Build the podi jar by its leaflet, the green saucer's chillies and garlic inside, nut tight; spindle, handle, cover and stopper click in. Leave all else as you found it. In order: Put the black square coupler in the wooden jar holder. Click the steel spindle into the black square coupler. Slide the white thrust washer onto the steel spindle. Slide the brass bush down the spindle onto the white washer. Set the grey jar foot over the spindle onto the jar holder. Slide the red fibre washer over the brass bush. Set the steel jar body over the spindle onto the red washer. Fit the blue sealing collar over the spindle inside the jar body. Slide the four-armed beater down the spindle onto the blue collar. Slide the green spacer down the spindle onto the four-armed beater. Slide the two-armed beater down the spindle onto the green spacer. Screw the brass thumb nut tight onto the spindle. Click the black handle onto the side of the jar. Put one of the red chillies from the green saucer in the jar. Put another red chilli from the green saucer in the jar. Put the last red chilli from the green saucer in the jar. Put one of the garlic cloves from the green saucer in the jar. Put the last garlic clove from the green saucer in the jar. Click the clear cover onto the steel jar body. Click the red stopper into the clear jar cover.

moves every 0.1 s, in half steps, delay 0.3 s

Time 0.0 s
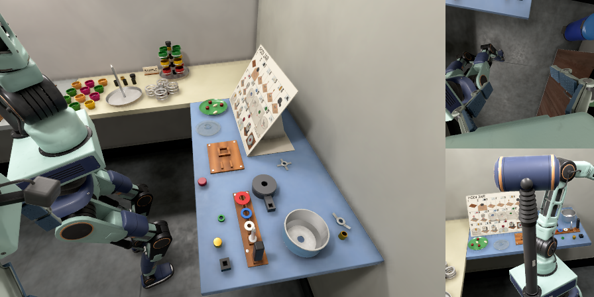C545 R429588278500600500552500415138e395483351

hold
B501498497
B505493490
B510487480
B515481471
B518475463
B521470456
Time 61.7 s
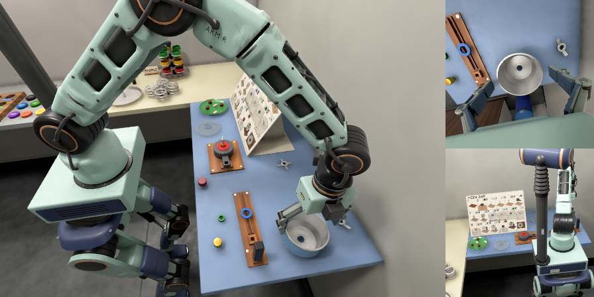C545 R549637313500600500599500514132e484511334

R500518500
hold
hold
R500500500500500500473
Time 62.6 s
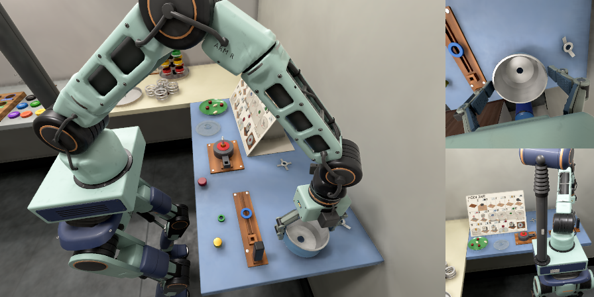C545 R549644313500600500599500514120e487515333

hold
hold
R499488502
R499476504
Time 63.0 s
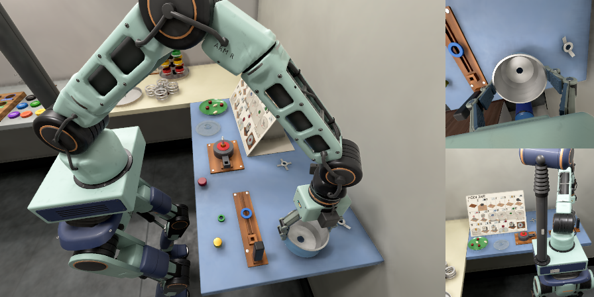C545 R549644313500600500599500514112e487515333

R492458516
R479446532
R465444555e458450541
R453454575
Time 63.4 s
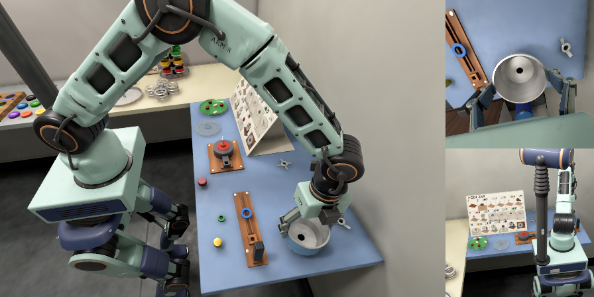C545 R549641313500600500599500514111e486513334

R449466584
R446472587
R446478589
R445480591
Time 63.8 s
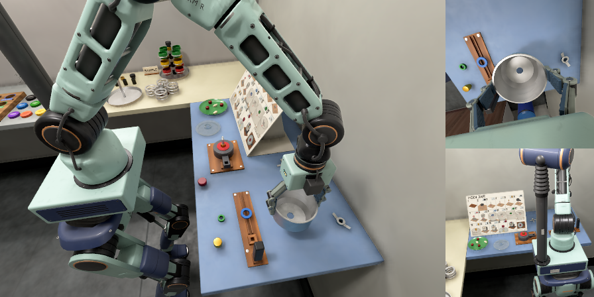C545 R541630327501600500599499514111e477503341

R443480590
R444478589
R446480587
R446480589
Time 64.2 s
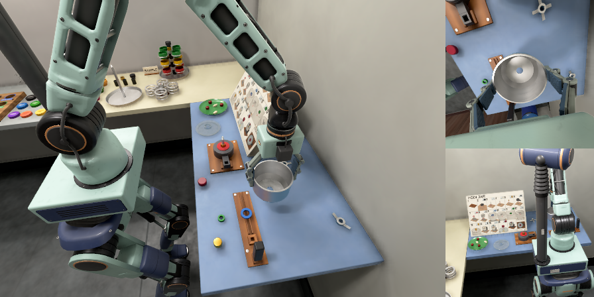C545 R527624349500600500599500514111e464493352

R446480589
R446480589
R446480587
R446480587
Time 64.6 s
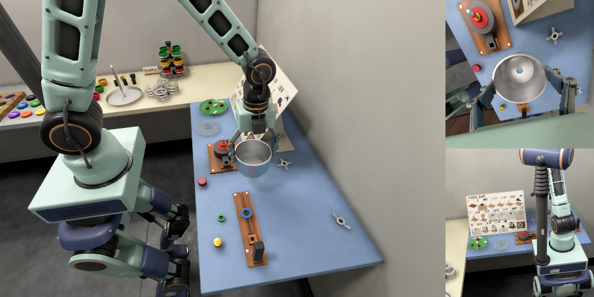C545 R515620369500600500599500514111e453488358

R446480589e461490523
R446482587
R452490578
R460502564
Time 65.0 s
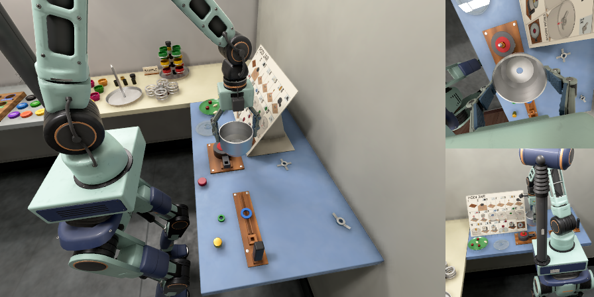C545 R503616388500600500599500514111e444485362

R475512539
R489516520
R497510505
hold
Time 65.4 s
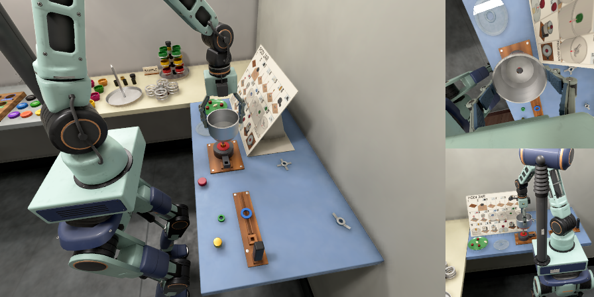C545 R494616402500600499599500514111e441485366

hold
R500508500
R500516500
R501522498
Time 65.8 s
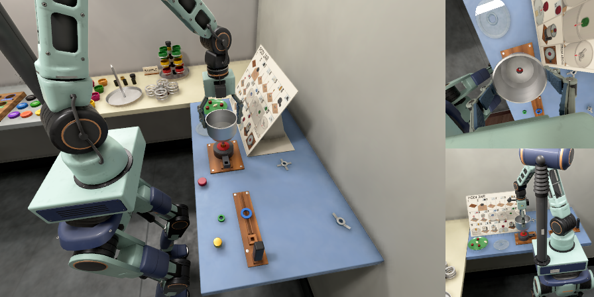C545 R493617403500600500599500514111e442485367

R501524498
R500526500
R498528499
R498532499
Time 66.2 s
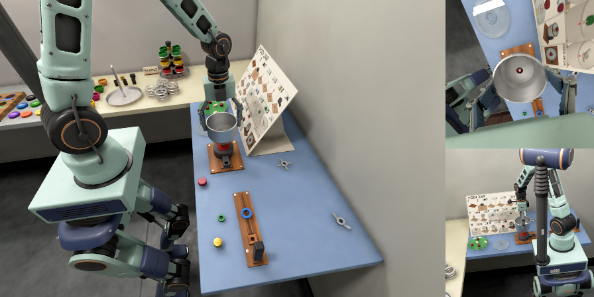C545 R494621403500600500599500514111e444486369

R500530500
R500524500
R500518500
R500514500
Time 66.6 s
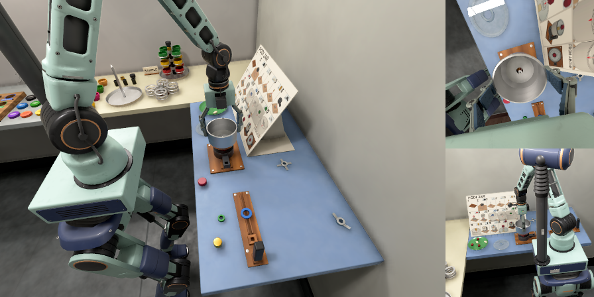C545 R493628403500600500599500514111e447489372

R500512500500500500511
hold
R500502500
hold
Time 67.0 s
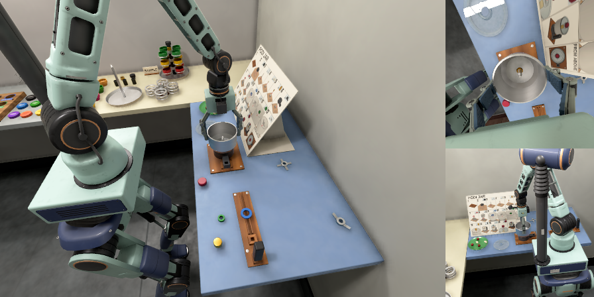C545 R494632403500600500599500514112e451491374

hold
hold
R500488500
R500476500
R500458500
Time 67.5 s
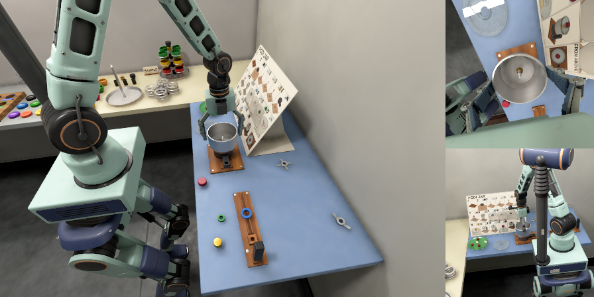C545 R494633403500600500599500514123e451491374

R501446496
R506456477
R512478454500500500500
R519500427
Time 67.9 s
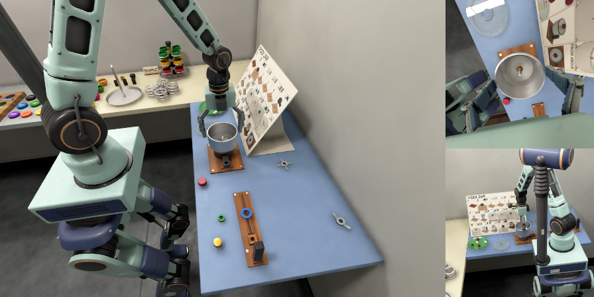C545 R494626403500600500599500514123e446488370

R524516409
R524524401
R525528397500500500460
R527528397498500499460e530508479
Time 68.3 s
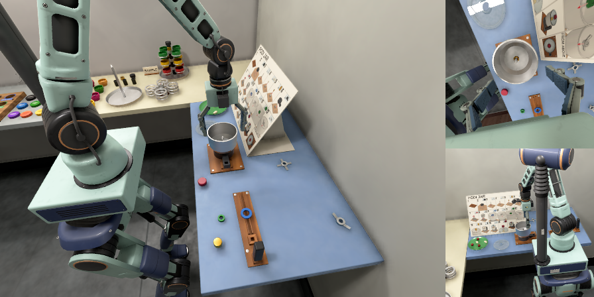C545 R496622393500600500599500514123e445486365

R526528399498500499460e532510480
R526528399498500499460
R525528399498500499460
R526528399499502498468
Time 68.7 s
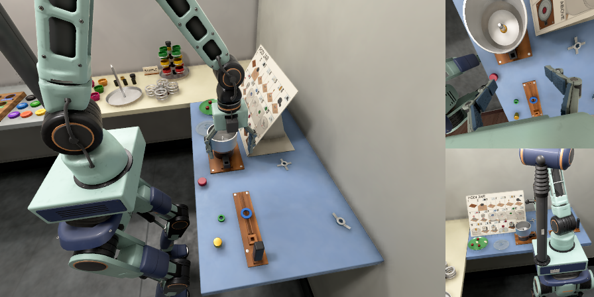C545 R502628368500600500599500514108e453487357

R526532401
R522534415500500500500
R516536432
R511532459
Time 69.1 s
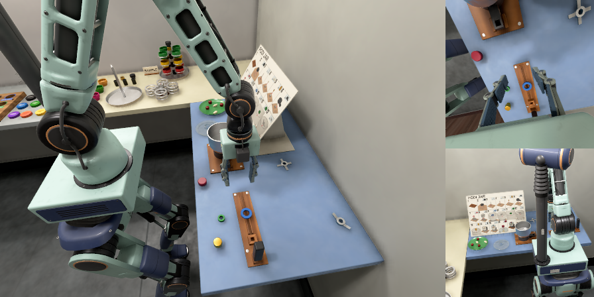C545 R508635346500600500599500513055e462491348

R505524481
R502512494
R500504500498500499500
hold
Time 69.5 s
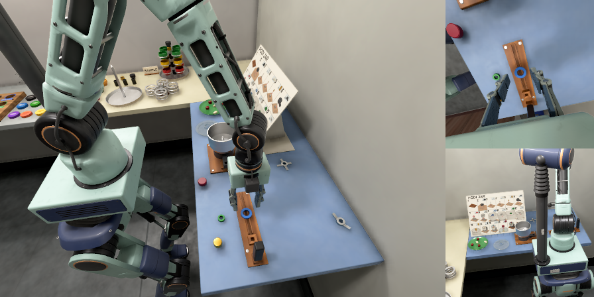C545 R511641334500600501599500513056e468495342

hold
R499508498
R499518498
R498528499
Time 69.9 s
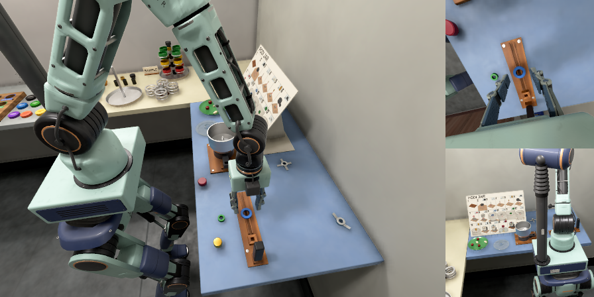C545 R511643333500600500599500514056e469496342

R500530500
R500524500
R500514500
R499506502
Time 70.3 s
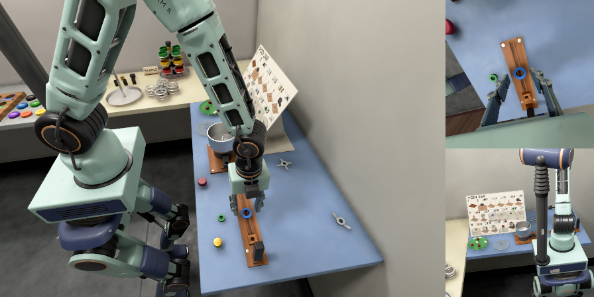C545 R511647333500600500599500514056e472498341

R499502502
hold
R500500500500500500474
hold
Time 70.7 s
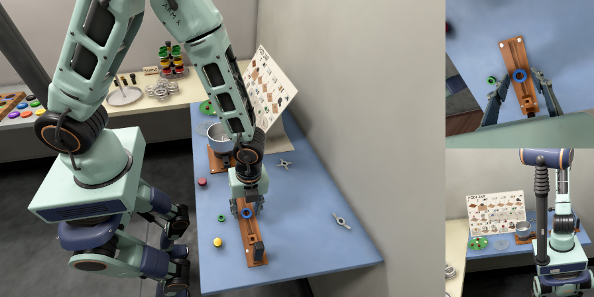C545 R511650333500600500599500514056e475501341

hold
hold
hold
hold
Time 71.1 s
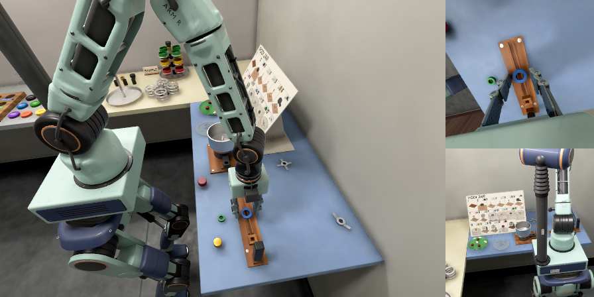C545 R511650333500600500599500514036e475501341

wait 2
R500490500
R499478502
R498458508
R495442519e455464523
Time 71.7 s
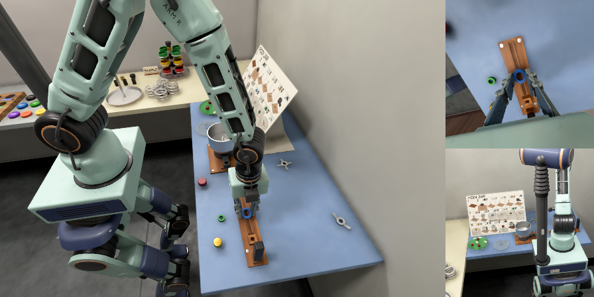C545 R511650333500600500599500513030e474500341

R489432541e443460535
R484432562e438460538
R480442575e440468538
R480452586
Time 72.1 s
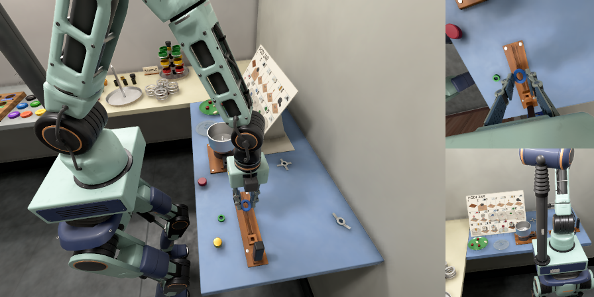C545 R510640336500600500599500514030e468495343

R479462589
R477468593
R476474597
R475478597
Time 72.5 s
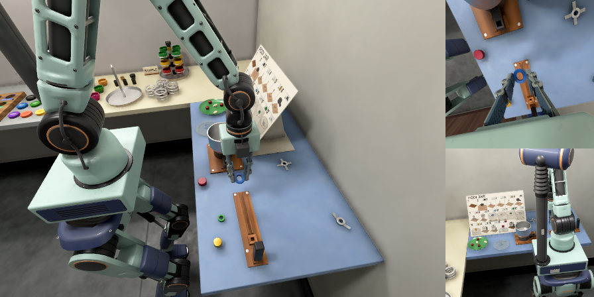C545 R506627353500600500599500513030e454487352

R476478597
R476478597
R476478597
R477482593
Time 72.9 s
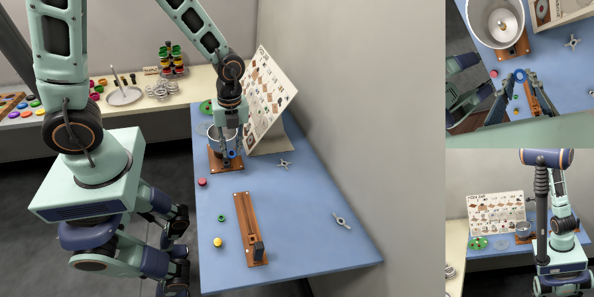C545 R501622374500600499599500514030e447485357

R479492581
R482502568
R489512543
R495516519
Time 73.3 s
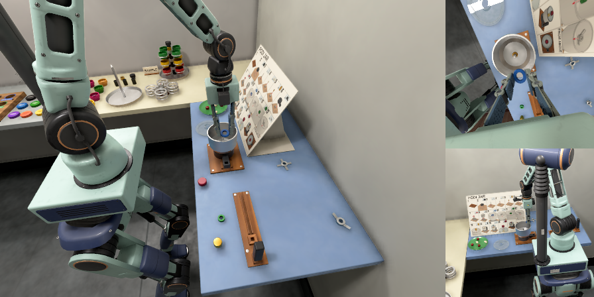C545 R495617397500600499599500514030e443485364

R498512506
hold
hold
hold
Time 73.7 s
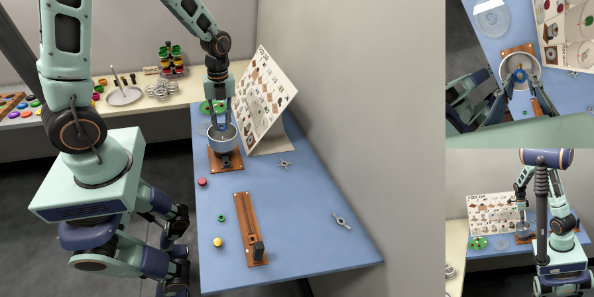C545 R493620403500600499599500514030e444486368

R500508500
R500520500
R501536498
R501546498e521516524
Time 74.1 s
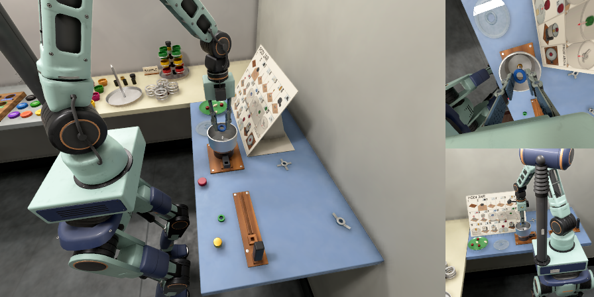C545 R493620403500600500599500514030e444486368

R500540500e519516524
R499532502
R500528500
R500530500
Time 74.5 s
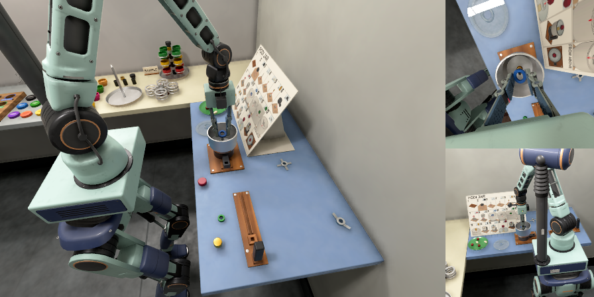C545 R493628403500600500599500514030e448489371

R500534500
R502534501
R500528500
R500516500502500499516
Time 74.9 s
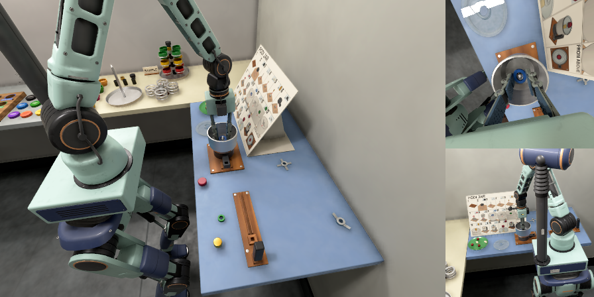C545 R493636403500600500599500514030e453493376

R500508500
R500502500500500500500
hold
hold
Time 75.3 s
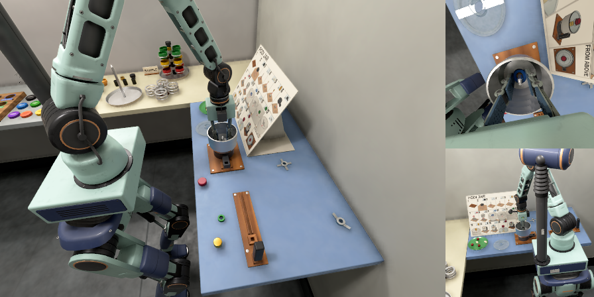C545 R494640403500600501599500513036e456495377

hold
R502488501
R500474500
R500450500
R498428499
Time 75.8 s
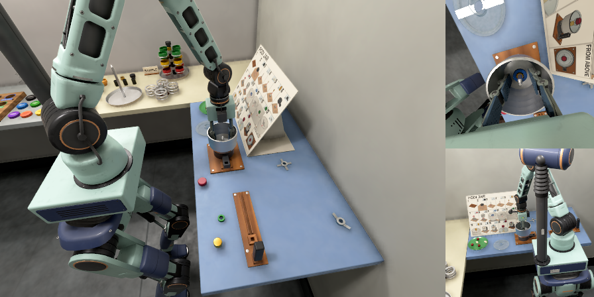C545 R493640403500600500599500514046e456495377

R500408500
R501398498
R501394498
R500390500499500502494
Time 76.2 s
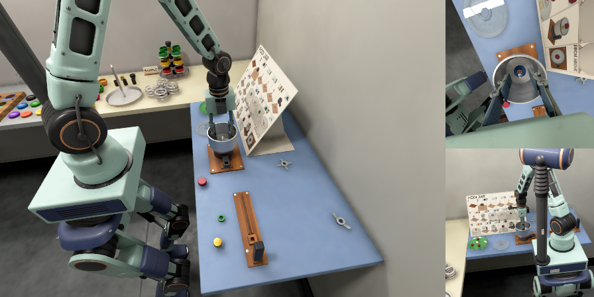C545 R493630403500600500599500514046e449490372

R500390500
R501392498
R503396495
R509402490500498500500
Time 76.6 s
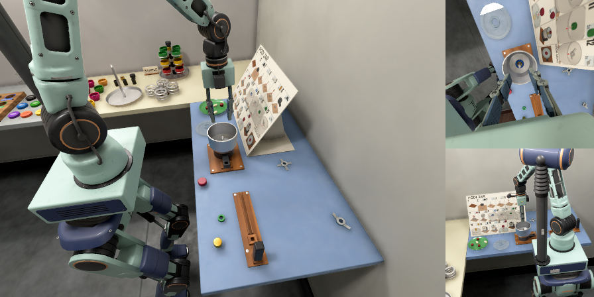C545 R493603403500600501599500514041e434481359

R525418478502498501500
R544438460503498503500
R564466445503498503500
R578492440504496501500
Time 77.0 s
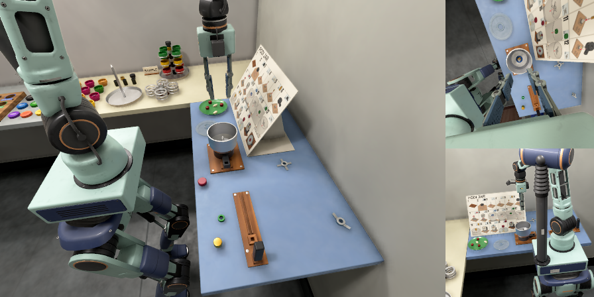C545 R495581401501600501599499515040e427479353

R588512442504496501500
R594526450504496501500
R597536463e575524530
R597542478504498499500e579532531
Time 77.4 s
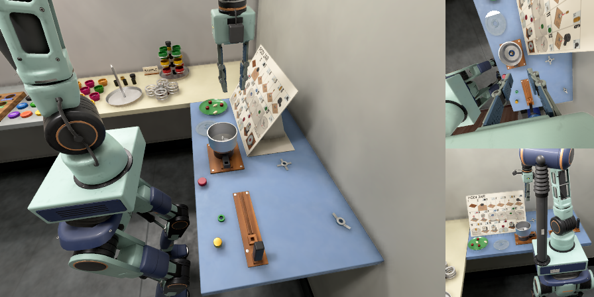C545 R509575389499600505599500517040e434481354

R595548492504496499500
R594556498504496499500
R585568506504498499500
R574576509505498497500
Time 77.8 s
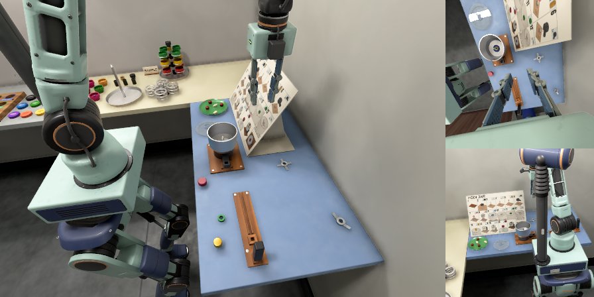C545 R530583382497600508598501519040e453488360

R559590511505496497500
R541598511504496499500
R523606508
R509610504
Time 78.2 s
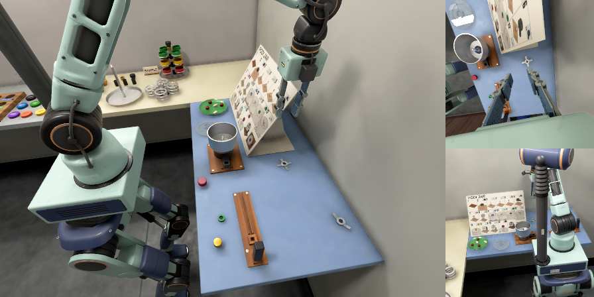C545 R548598383497599511598501522040e471500363

R499608502e532536513
R498608499e532540513
R499596502e529540508
R500582500e526538505
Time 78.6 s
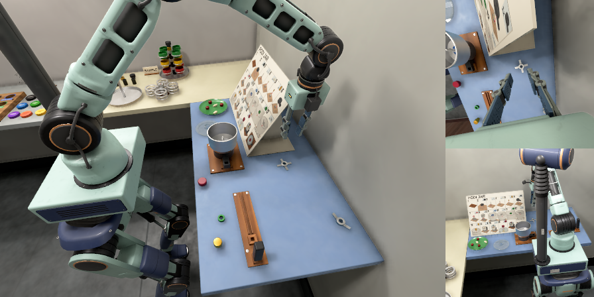C545 R553618384496599512597501523040e479508364

R500556500e518526503
R499534502501500498500e510516503
R499514502e504506501
Re502500501
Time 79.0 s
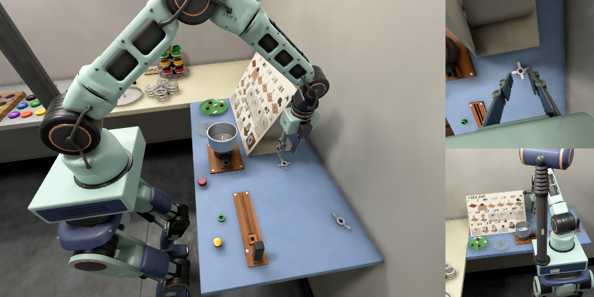C545 R552641384496599512597501523040e487518366

hold
hold
R501508498
R501518498
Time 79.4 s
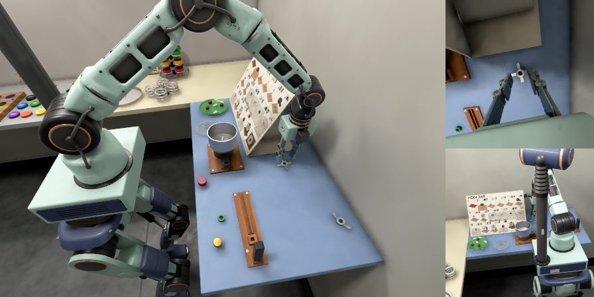C545 R552644384497599512597500523040e487519366

R501528498
R501530498
R501526498
R500516500
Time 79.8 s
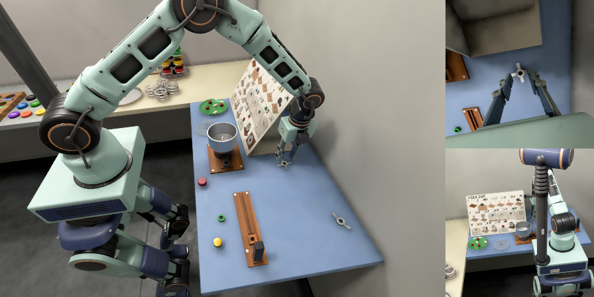C545 R552647384497599512597500523040e489521366

R500506500
hold
R500500500500500500479
hold
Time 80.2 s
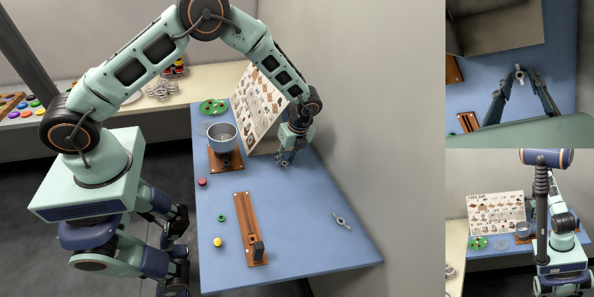C545 R552652384497599512597500523040e490523366

hold
hold
hold
hold
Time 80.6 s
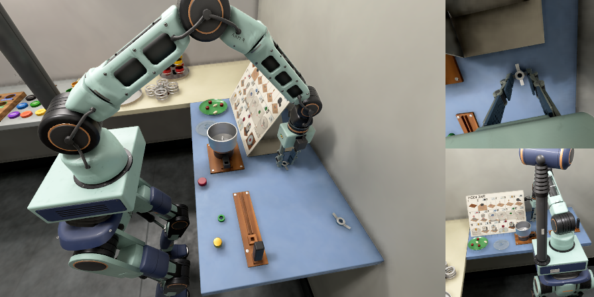C545 R552652384497599512597500523024e490523366

hold
hold
R498504499500500500515
hold
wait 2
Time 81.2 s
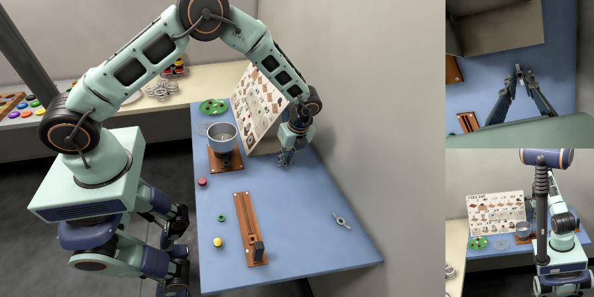C545 R553651384497599512597500523020e490523366

hold
R500502500
R502504501500500500485
hold
R500500500
